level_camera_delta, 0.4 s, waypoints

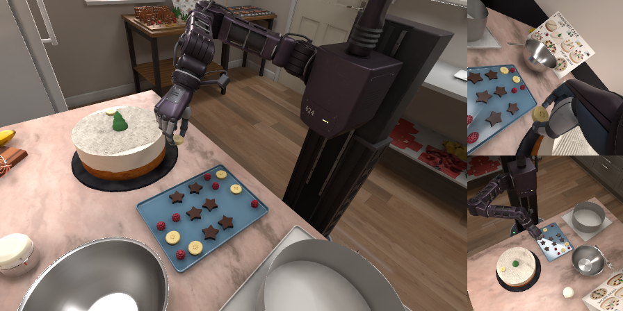R -95 368 468, -2 100 -3, -45 -4 -89, 16, tips 13 19 105, 13 59 105, 5 37 59, -8 34 53, -18 33 48. Base. Camera 527, 7 66 75, 99 -11 0

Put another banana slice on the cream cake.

R392479539500527499496t501503499i499498500m500500500r500500500l500500500 B500500500
